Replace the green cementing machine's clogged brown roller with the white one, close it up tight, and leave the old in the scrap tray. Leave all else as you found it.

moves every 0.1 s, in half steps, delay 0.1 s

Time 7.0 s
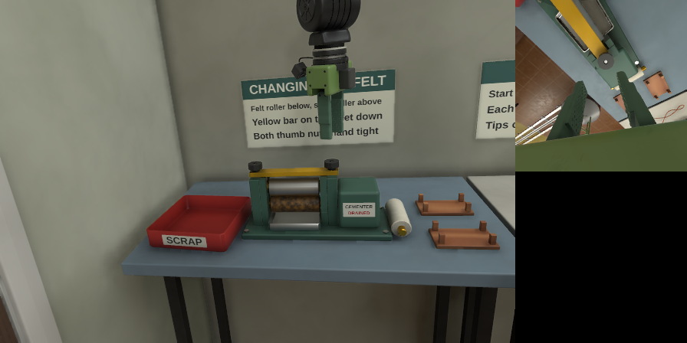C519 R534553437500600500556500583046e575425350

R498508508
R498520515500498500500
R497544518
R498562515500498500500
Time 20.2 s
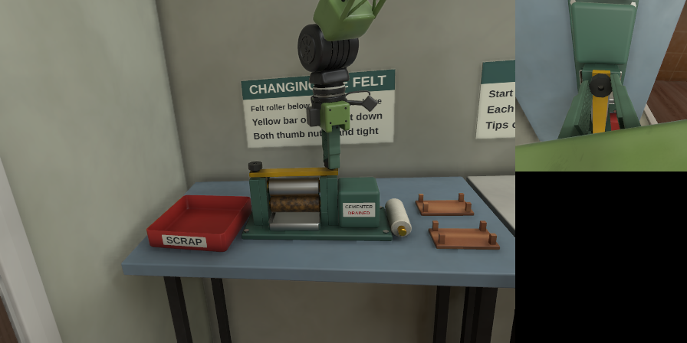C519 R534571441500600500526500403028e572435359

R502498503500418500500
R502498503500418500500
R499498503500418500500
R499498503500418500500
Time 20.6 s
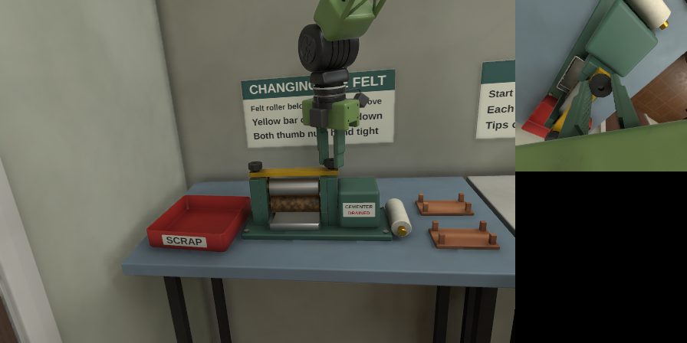C519 R534571441500600500577500436028e572435359

R500498504500418500500
R502498503500418500500
R500498504500418500500
R500498504500428500513
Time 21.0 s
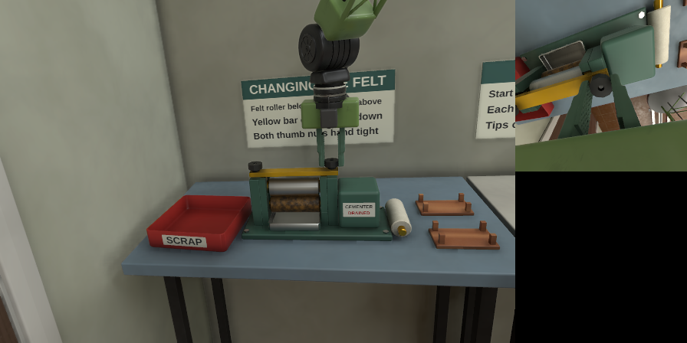C519 R534571441500600500600500491028e572435359

R500498504500458500500
hold
hold
hold
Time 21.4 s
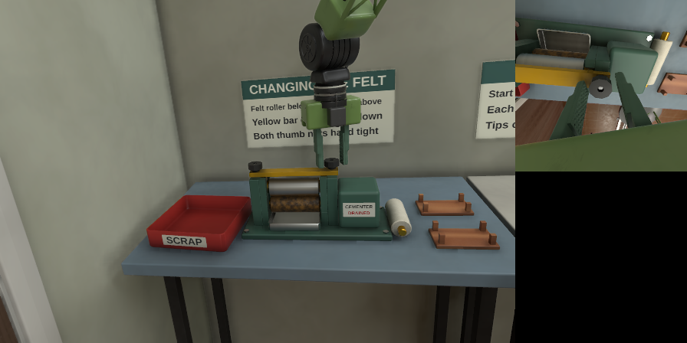C519 R534570441500600500599500517041e572435359

hold
hold
R500502500500532500500
R500502500500566500500
R500502500500580500500
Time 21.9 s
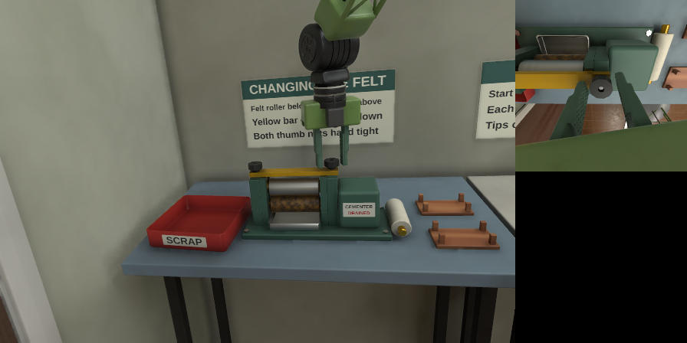C519 R534571441500600500600500493041e572435359

R499500498500580500500
R500502500500580500500
R500502500500580500500
R500502500500578500500
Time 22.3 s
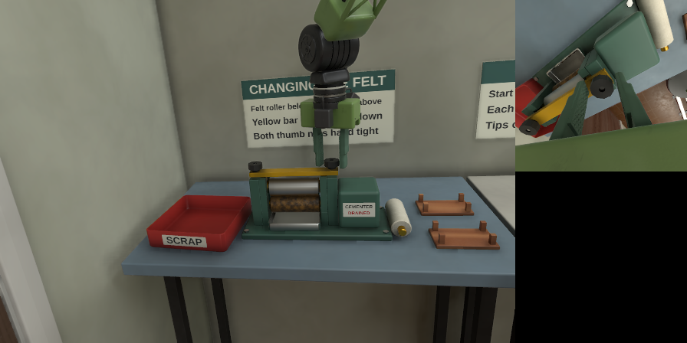C519 R534571441500600500577500437041e572435359

R500500500500578500500
R500500500500580500500
R500500500500580500500
R500500500500580500500
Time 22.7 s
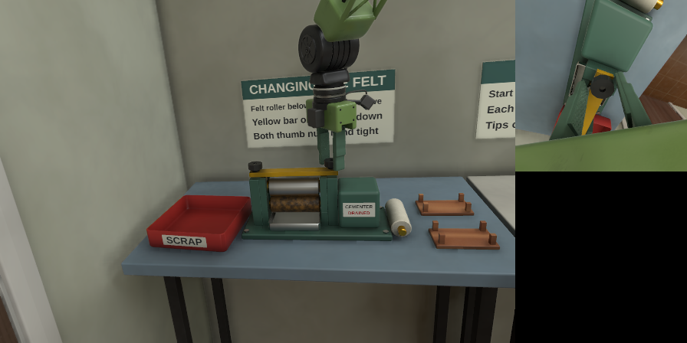C519 R534571441500600501528501404041e572435359

R500500500500580500500
R500500500498580501500
R500500500498580501500
R500500500500578500500
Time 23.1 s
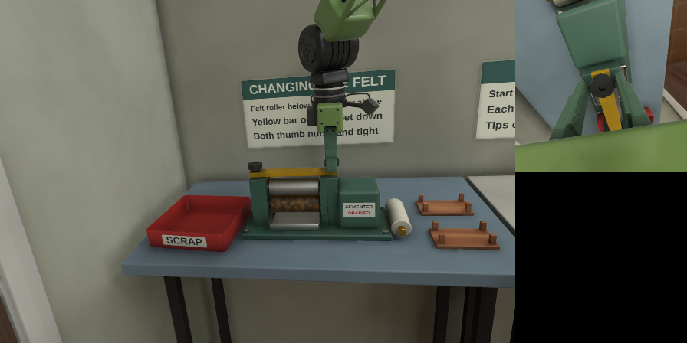C519 R534571441500600500468500405041e572435359

R500500500500578500500
R500500500500580500500
R500500500500580500500
R500500500500580500500
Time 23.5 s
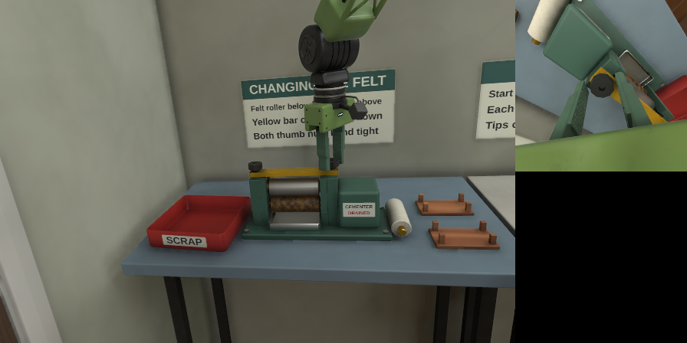C519 R534571441500600500420500440041e572435359

R500500500500580500500
R500500500500580500500
R500500500500578500500
R502500499500578500500
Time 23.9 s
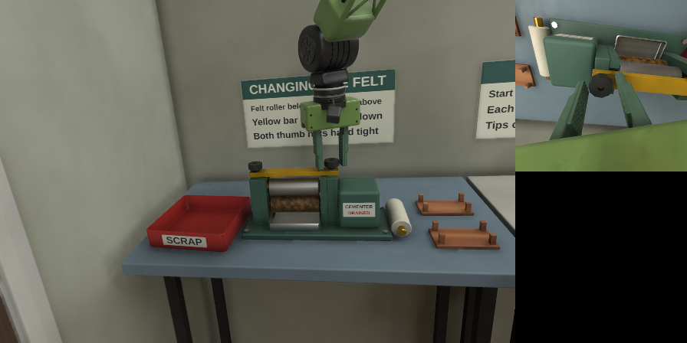C519 R534571441500600500400500496041e572435359

R500500500500580500500
R500500500500580500500
R500500500500580500500
R500500500500580500500
